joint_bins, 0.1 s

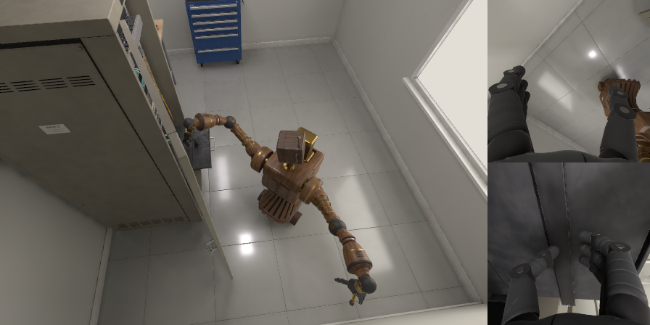R joints 19 119 73 110 -111 -152, 343 -679 955, 8 -6 -100, -70 71 -10, 31, tips 0 -25 145, 23 24 147, 0 24 147, -23 23 147. L joints -44 140 16 -29 109 -131, 508 687 932, 0 0 -100, 0 -100 0, 126, tips 0 76 145, 23 -74 147, 0 -74 147, -23 -74 147. Torso joints 341. Camera 951 320 2438, -41 -34 -85, -62 79 -1

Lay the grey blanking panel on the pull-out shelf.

128 136 126 131 131 126 71 128 126 128 128 131 128 128 130 128 128 131 128 128 128 128 128 128 128 255 128 128 128 128 128 128 128 128 128 128 128 128 128
